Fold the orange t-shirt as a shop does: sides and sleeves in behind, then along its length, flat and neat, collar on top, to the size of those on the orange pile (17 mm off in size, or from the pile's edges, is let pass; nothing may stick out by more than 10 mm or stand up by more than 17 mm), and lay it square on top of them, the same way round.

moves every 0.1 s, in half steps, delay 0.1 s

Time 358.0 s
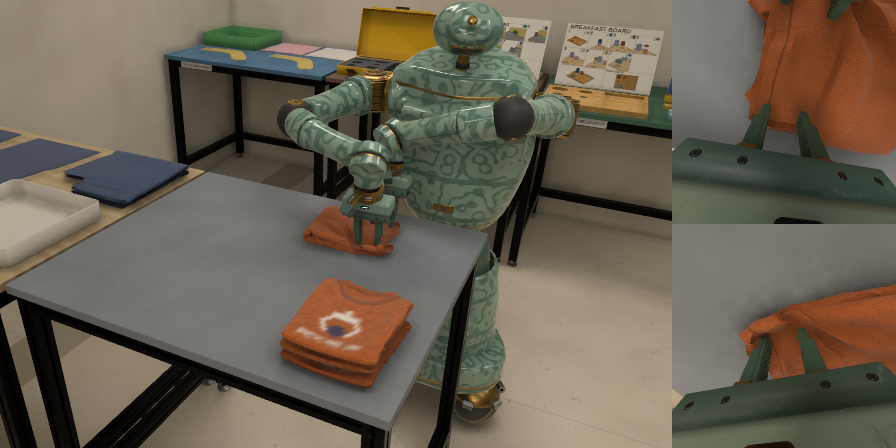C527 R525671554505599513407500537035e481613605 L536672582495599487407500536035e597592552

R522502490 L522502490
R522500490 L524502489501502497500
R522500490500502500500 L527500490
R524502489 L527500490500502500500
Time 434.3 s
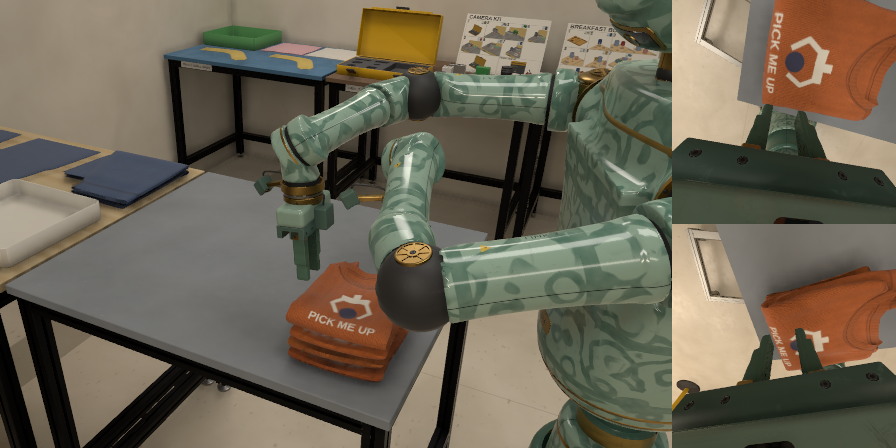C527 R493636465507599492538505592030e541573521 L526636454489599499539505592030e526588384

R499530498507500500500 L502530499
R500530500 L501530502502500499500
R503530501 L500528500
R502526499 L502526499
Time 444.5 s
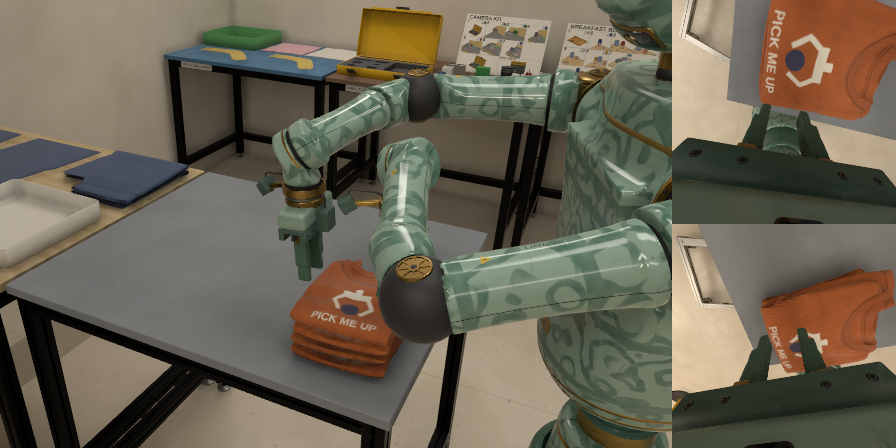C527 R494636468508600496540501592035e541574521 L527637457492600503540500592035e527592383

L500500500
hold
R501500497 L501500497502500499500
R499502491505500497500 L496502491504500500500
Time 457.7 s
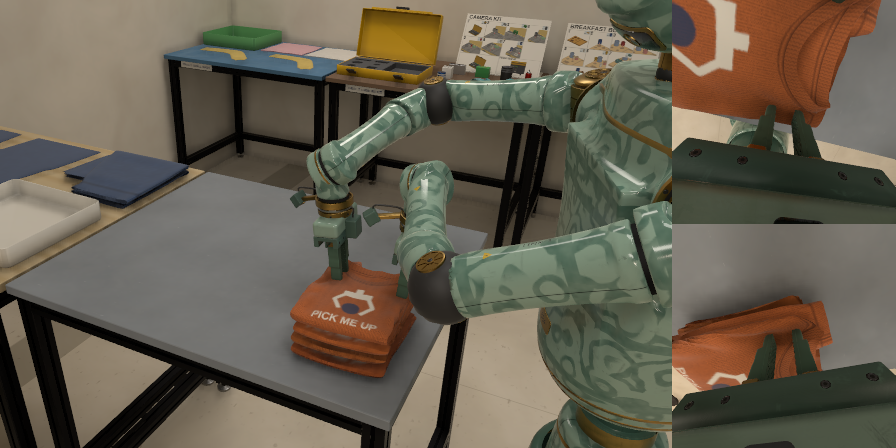C527 R507655497509599496537500593022e554583546 L538656484491599504537500593022e539605409

R500494496
R498496494
R498500497 L502500499
R499504498 L502502499
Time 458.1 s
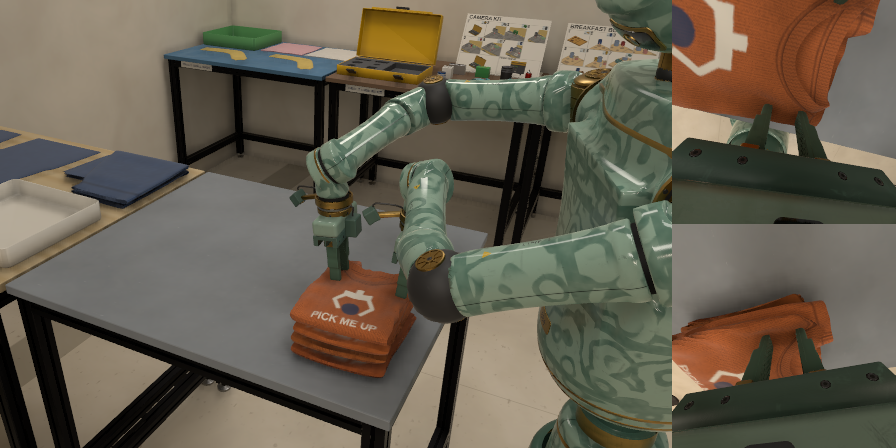C527 R507654496509599496537500593031e554582545 L538655484491599504537500593031e539604409

R502504499
L500502500
hold
hold
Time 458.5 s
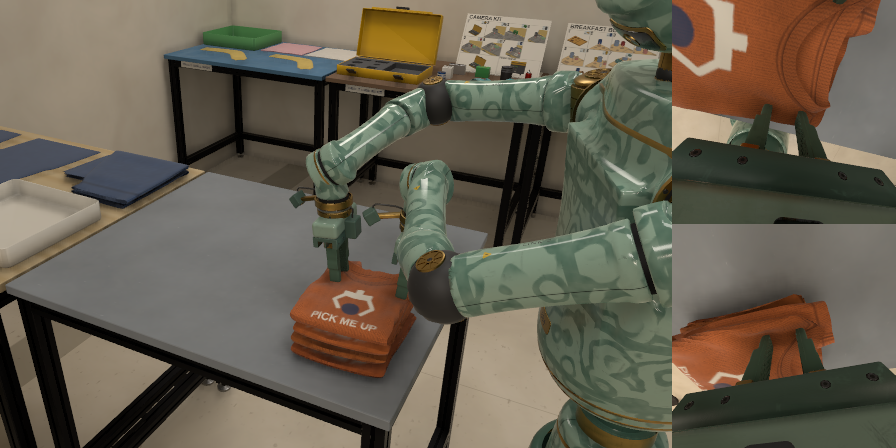C527 R507655496509599496537500593031e554583545 L538655484491599504537500593031e539605409

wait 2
R500500500
R500502500 L502502499
R502504499
R502504499 L500502500
L500502500
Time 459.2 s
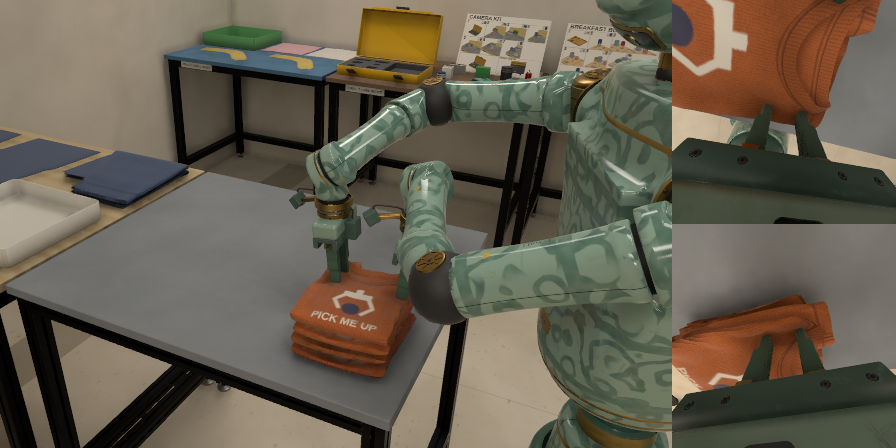C527 R507655496509599496537500593031e554583545 L538656484491599504537500593031e539605409

R500502500
hold
L500502500
R502502499
L502502499
R500504500
L500504500
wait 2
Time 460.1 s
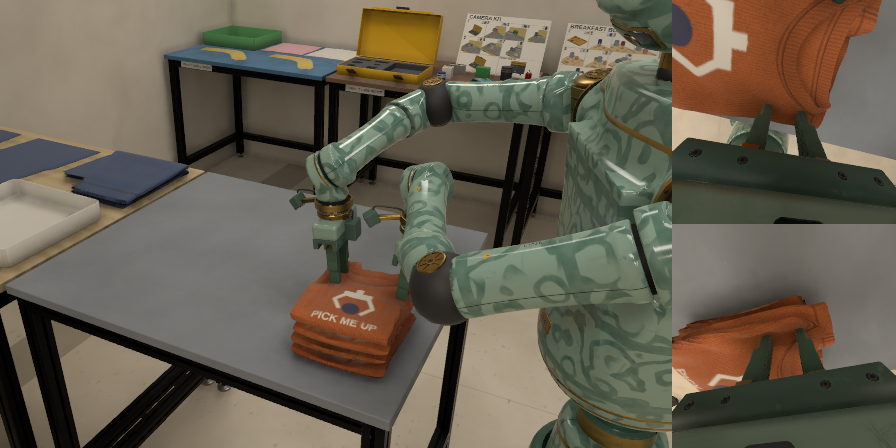C527 R507656496509599496537500593031e554583545 L538656484490599504537500593031e539605409

L500502500
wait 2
R502502499500500500497 L502502499500500500497
hold
R500502500500500500497 L500502500500500500497
L500502500500500500497
R501504502500500500497 L500502500500500500497
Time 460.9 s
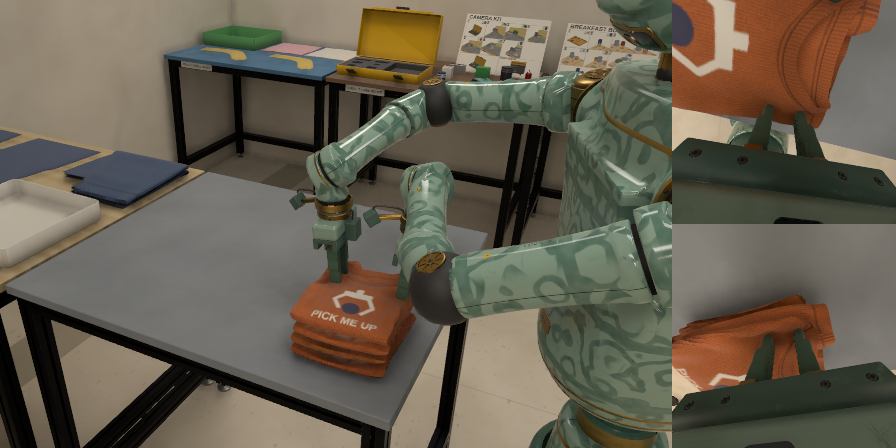C527 R507656496509600496537500593026e554583545 L538656484490599504537500593027e539605409

L500504500500500500497
R501502502
L500502500
R501502502502500499497 L500502500500500500497
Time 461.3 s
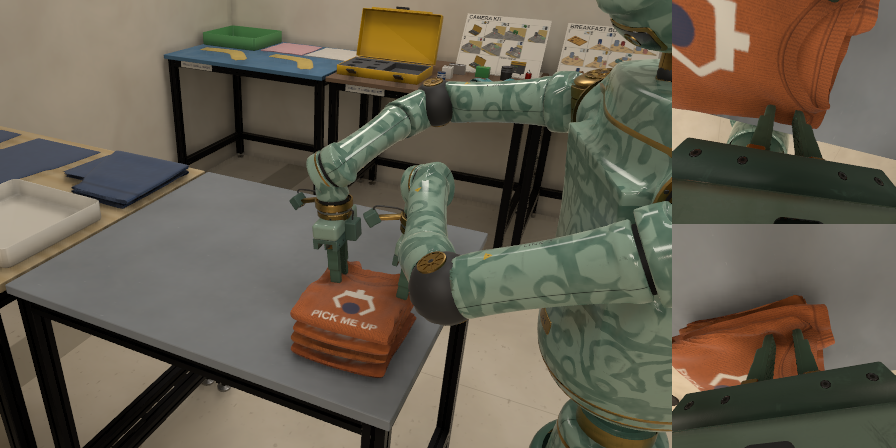C527 R507656496509600496537501593023e554583545 L538656484490599504537500593023e539605409

hold
R500504500500500500497 L500504500500500500497
hold
R501502502500500500497 L500502500500500500497
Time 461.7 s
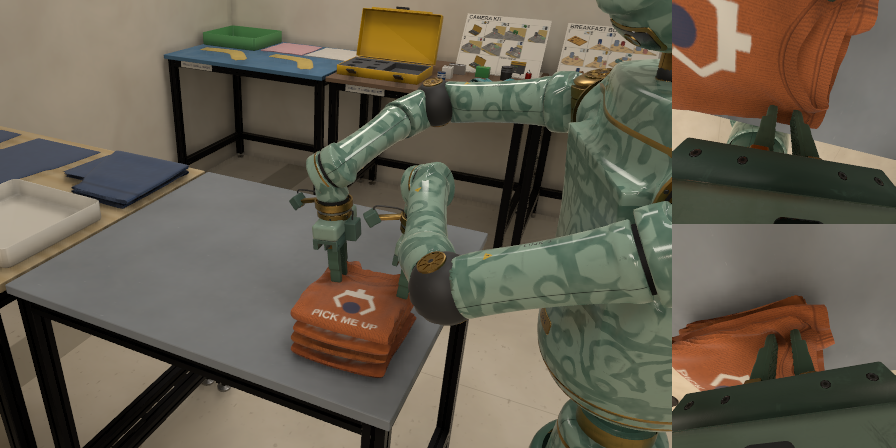C527 R507656496509600496537500593018e554583545 L538656484490599504537500593019e539605409

hold
R501504502500500500497 L500502500500500500497
hold
R500502500502500499497 L500504500500500500497
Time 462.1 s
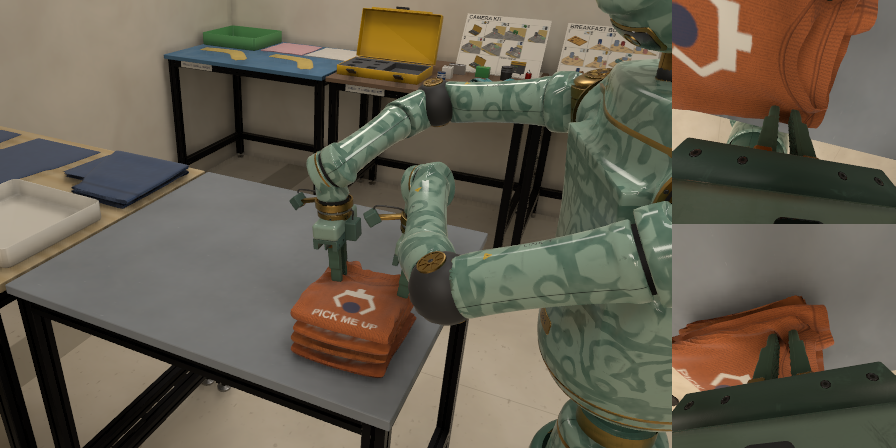C527 R507656496509600496537501593014e554583545 L538656484490599504537500593014e539605409

hold
R500504500499500498497 L500502500500500500497
hold
hold
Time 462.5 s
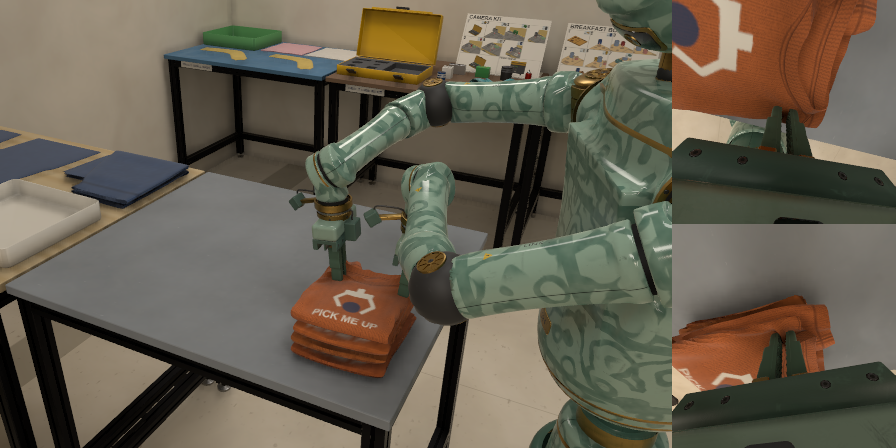C527 R507656496510599496537500593007e554583545 L538656484490599504537500593008e539605409

R501502502
R501502502500500500497 L499504498500500500497
R501504502
L500502500
hold
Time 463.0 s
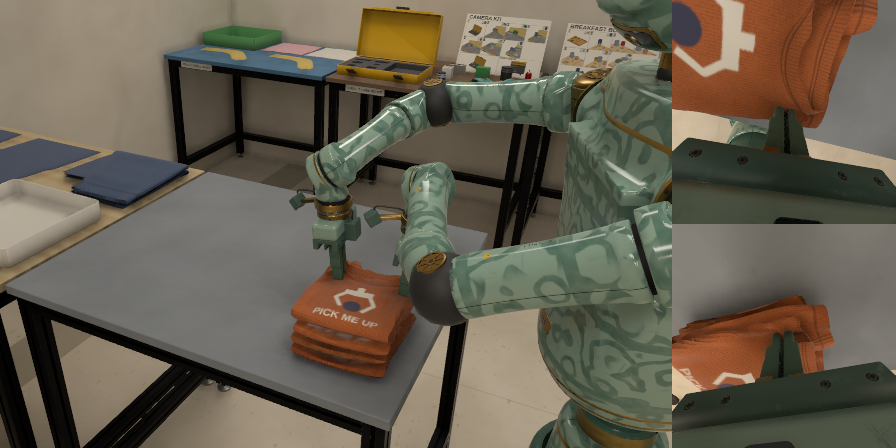C527 R507656496509599496537501593002e554583545 L538656484490599504537500593003e539605409

L500504500499500498497
hold
L500502500500500500500
hold
hold
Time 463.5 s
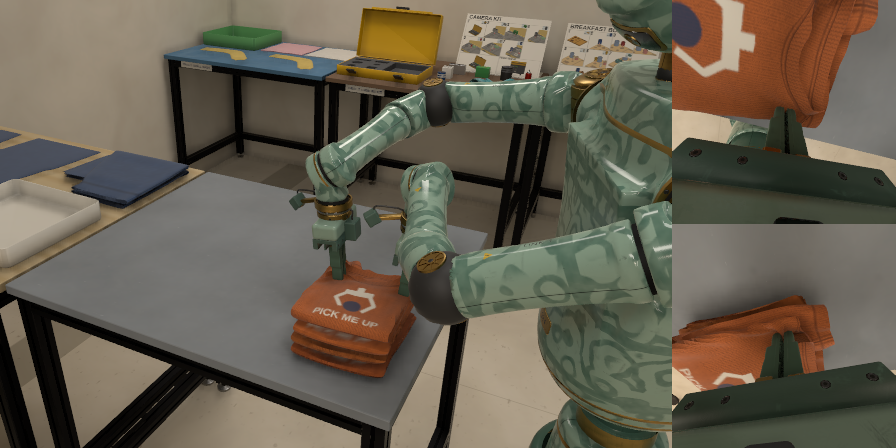C527 R507656496509599496537501593002e554583545 L538656484490599504537500593002e539605409

R500498500503500501500 L500498500500498500506
R500494500 L500494500
R501490502500500500500 L500488500498500501500
R502486503496500500500 L501484502496500500500
R502482503494500502500 L501482502494500502500
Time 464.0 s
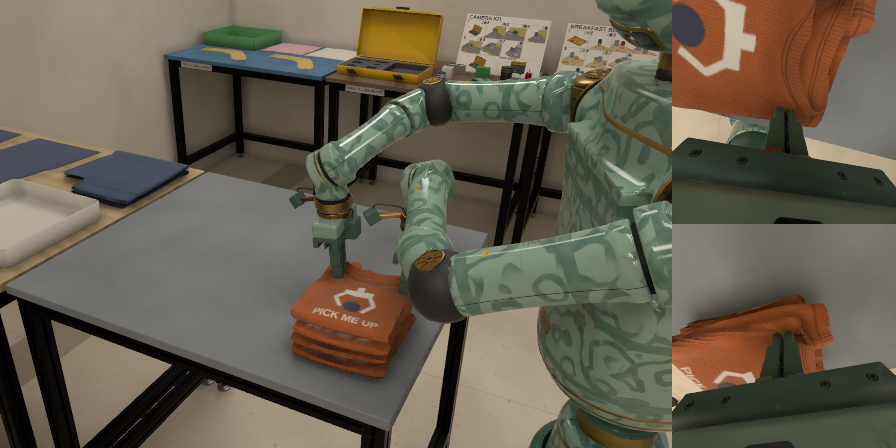C527 R507655496509600496537500593002e554583545 L538655484490599504536500593002e539604410

R501480502492500503500 L501480502492500503500
R501478502491500504500 L502480503491500504500
R502480503491500504500 L503482505491500504500
R503484505492500503500 L502484503491500504500
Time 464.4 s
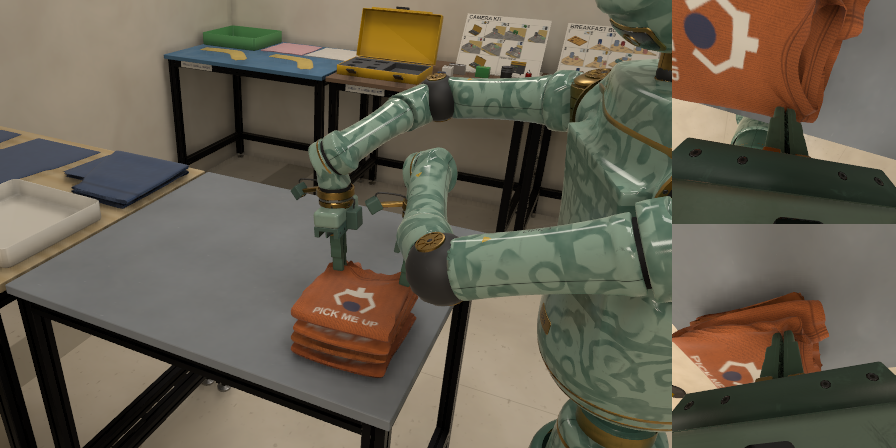C527 R507651497507599491537506593002e556581549 L538651485488599498536506593002e538600414

R502488503492500503500 L502486503492500503500
R501492502492500503500 L502490503495500503500
R503494501 L501494502495500503500
R503496501498500501500
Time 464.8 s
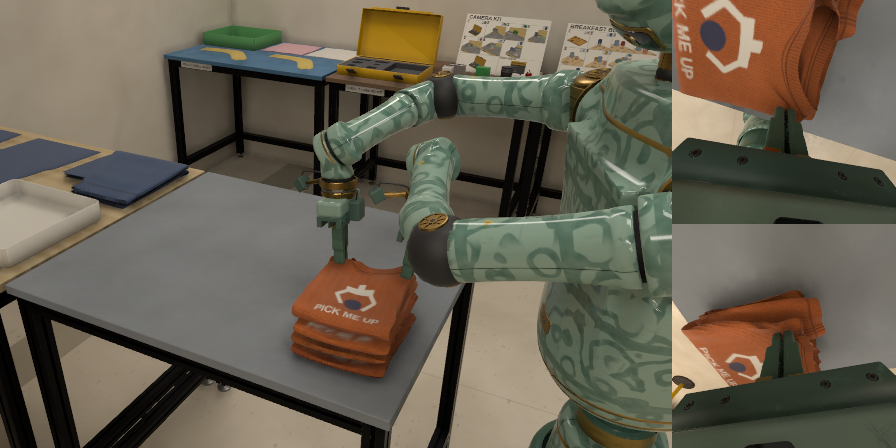C527 R507648498505599485536513592002e559581552 L538648486486599492536513592002e539596418

hold
R500500500
hold
hold
R502498503502500499500 L502498503502500499500
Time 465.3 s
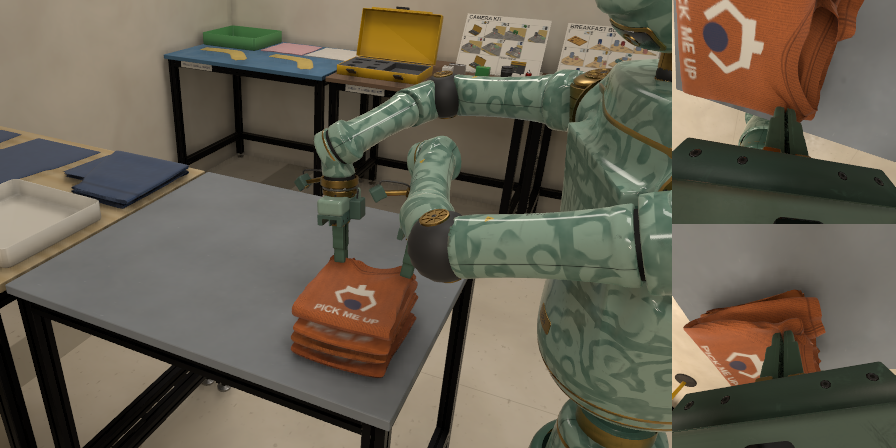C527 R508648498505599484536513592002e560581552 L538648486485598491536514592002e539595418

R503498505 L504498507503500498500
R503502508503500498500 L506502506505500497500
R504506509503500498500 L506504506506500498500
R503508508506500498500 L503508505506500498500
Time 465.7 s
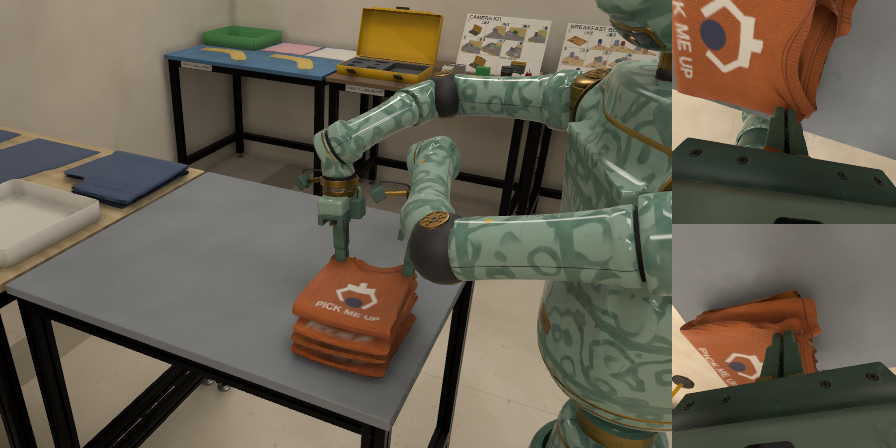C527 R508648499506599486536511593002e560581552 L539648487487599494536511593002e539596418

R503510508508500497500 L500510504508500497500
R503510508509500496500 L502512503508500497500
R502512506509500496500 L502512503509500496500
R500510504508500497500 L501510502509500496500
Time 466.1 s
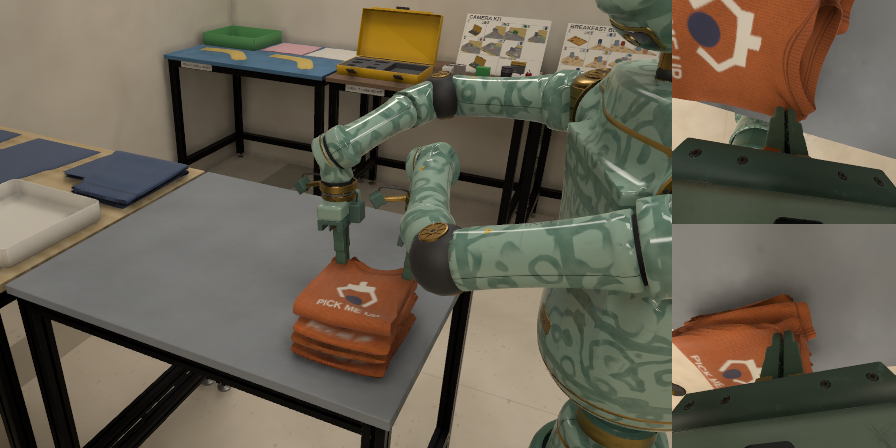C527 R509650501508599492537505593002e559581551 L539650488489599499536505593002e539599416

R500510504508500497500 L503510501508500497500
R501506502506500498500
L501502502502500499500
hold
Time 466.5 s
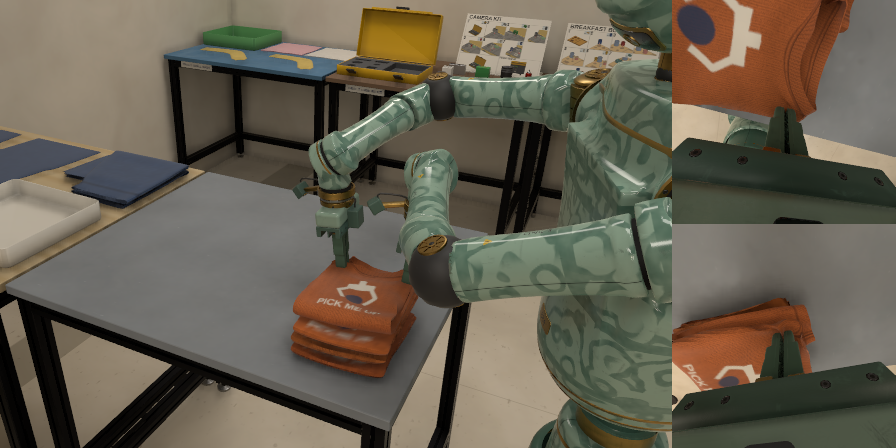C527 R509652502510599496537500593002e557581549 L540652488490599504537500593002e539602414

hold
L502500499
R500504500 L502504499
R500508500 L502508499
R502510499 L500510500
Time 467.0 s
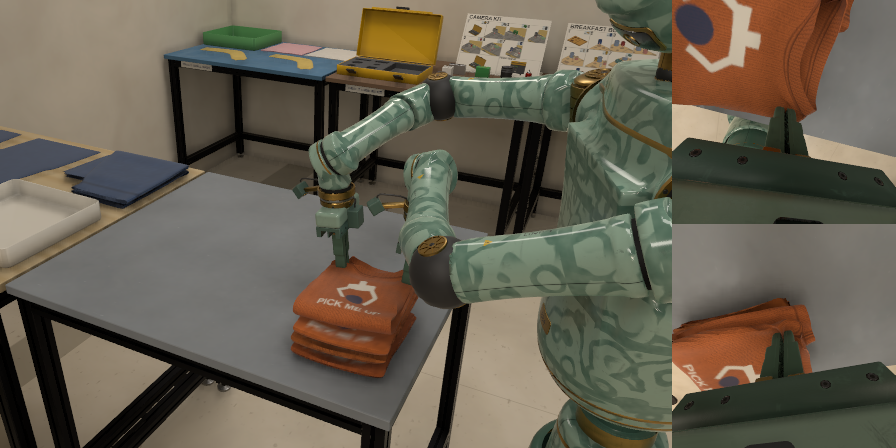C527 R508653502510599496537500593002e557582549 L540653488491599504536500593002e540602414

R502508499 L500510500
R500508500 L502508499
R501508502 L502508499
hold
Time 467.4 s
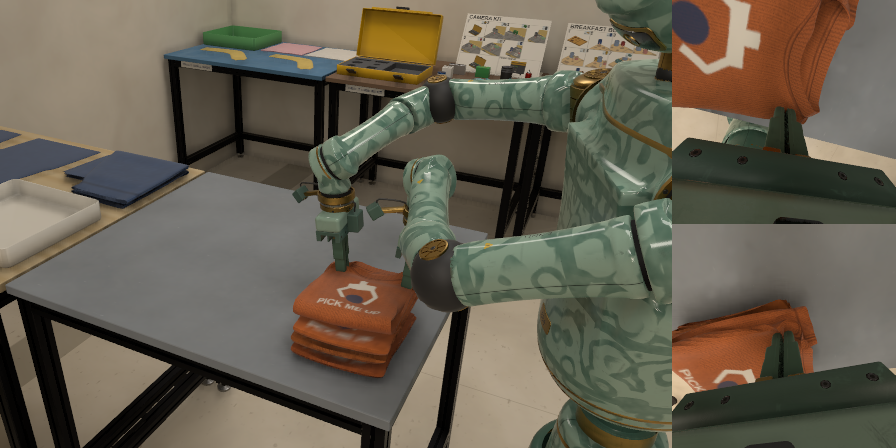C527 R508655502510599496537500593002e557583549 L540655488491600504536500593002e540603414

hold
hold
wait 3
R501500502500500500506 L501500502500500500514
R502500503500500500510 L501500502500500500510
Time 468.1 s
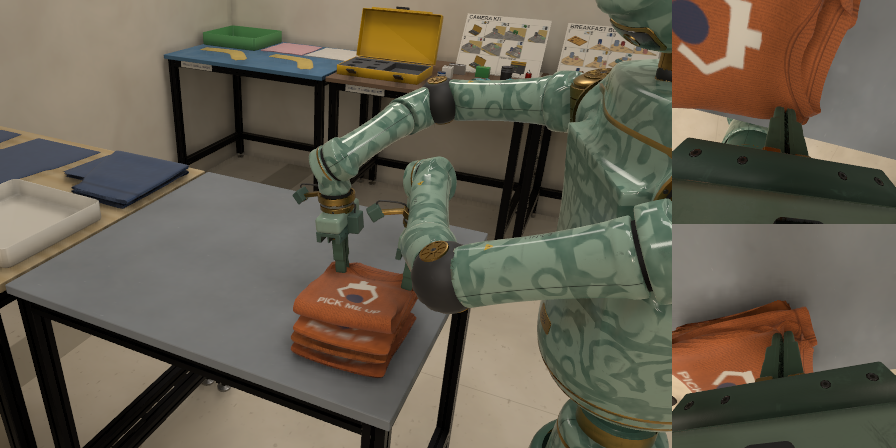C527 R509655502510599496537500593004e557583549 L540655488491599504536500593002e540604413

R503500505 L501500502
R502500503500500500505 L501500502500500500505
R502500503
R502500503500500500505 L501500502500500500505
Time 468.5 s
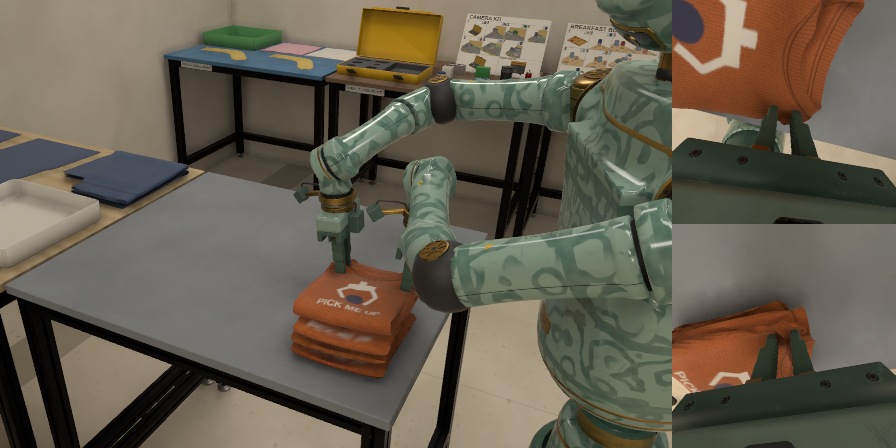C527 R509655503510599496537500593017e557583549 L540655489491599504536500593017e540604414

R502500503
R502500503 L503500501
hold
hold
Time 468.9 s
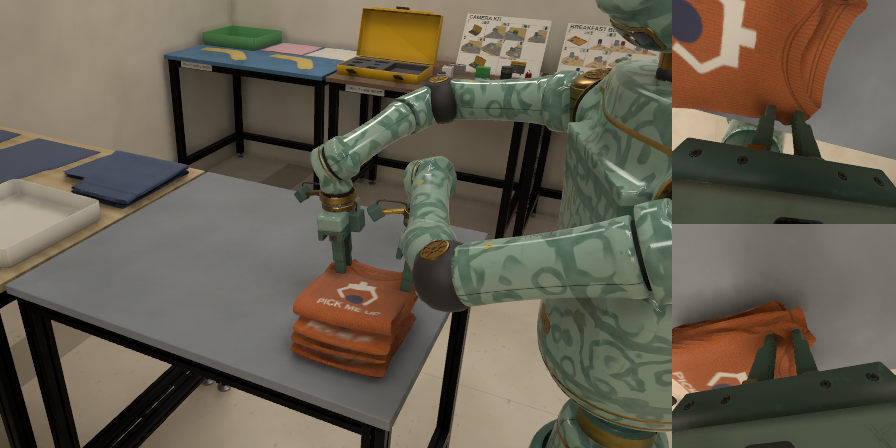C527 R509655503510599496537500593022e558583550 L540656489491599504536500593022e541604414

L500500500
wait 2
R501496502 L500496500
R501492502500500500504 L500492500500500500504
R500490500 L502488499
R500488500 L502486499500500500497
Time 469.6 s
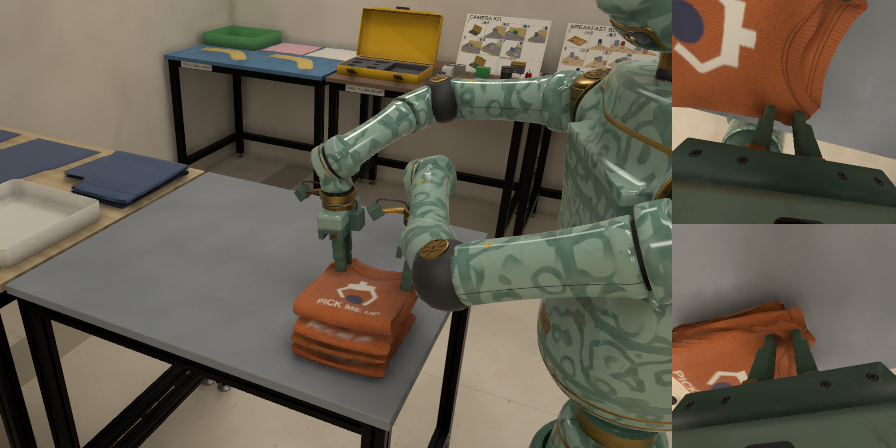C527 R509654504510599496537500593022e558583550 L540655489491600504536500593026e540603414

R502484499500500500497 L500486500
R502482499 L500484500
R501482497 L500480500e498496501
R498480497500500500503 L499478498500500500503
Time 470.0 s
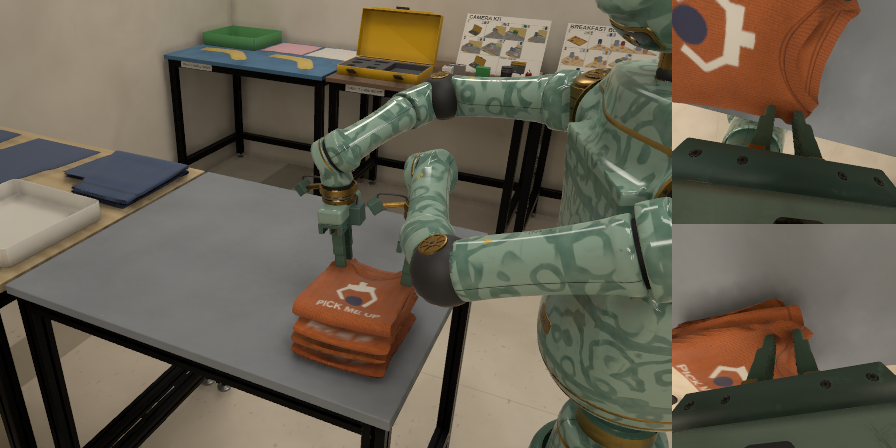C527 R509651504510599496537500593023e558581551 L540652489491600504537500593023e539601414

R498476494 L498476494
R499474491 L496472491
R495472489 L497472488
R493472485 L496472486500500500503
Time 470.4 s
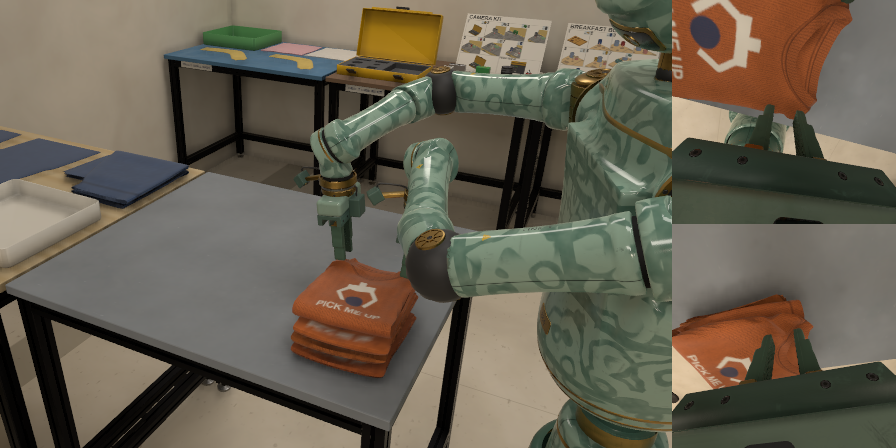C527 R509646503510599496537500593026e558578551 L539646488491600504537500593026e538599413

R494474483 L492472484
R494474483500500500504 L494474483
R491476479 L491476479
R489478476 L489478476
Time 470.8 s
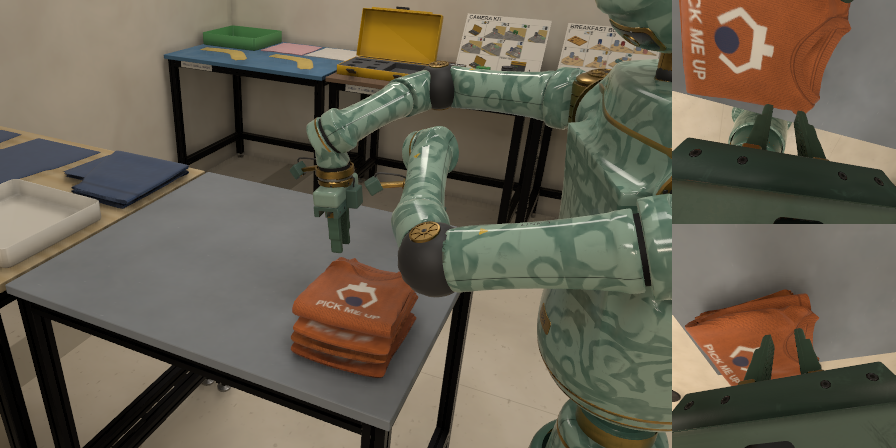C527 R507641499510599496537500593030e555575548 L538640484491599504537499593029e535595410

R488480470 L486480471
R487482468 L487482468500500500503
R487482465 L488484467
R487484465500500500503 L487484468e490494470
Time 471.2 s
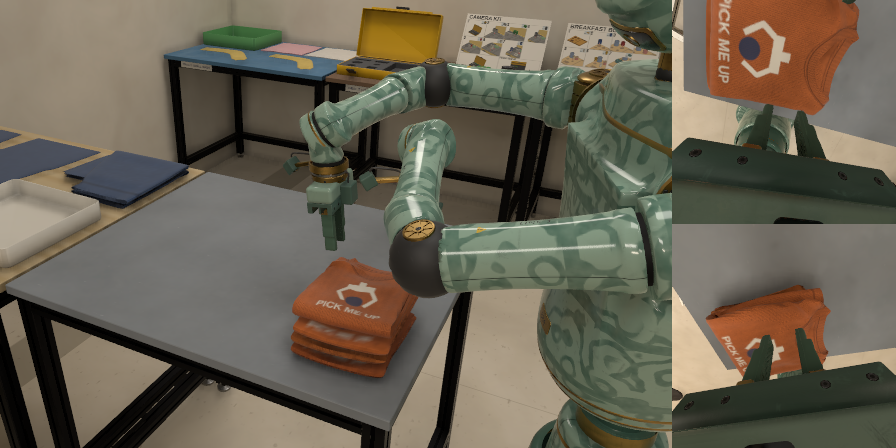C527 R504636493510599496537500593030e552573544 L535636478491599504537499593032e531592404

R487486468 L487486468e492496472
R487488473 L489490472e492494477
R494494483 L493494485e494496487
L500496496500500500504e499498498
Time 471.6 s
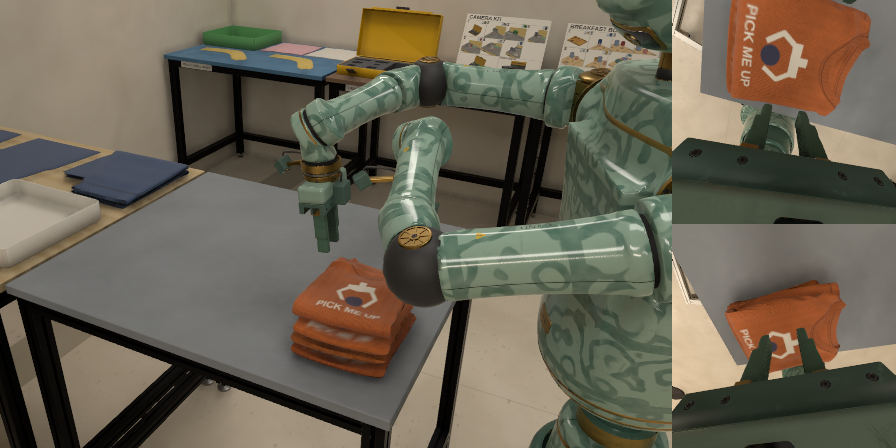C527 R501633486510599496537500593033e548571537 L532633472491599504537499593032e529591398

hold
L500500500500500500497
L500500500
hold
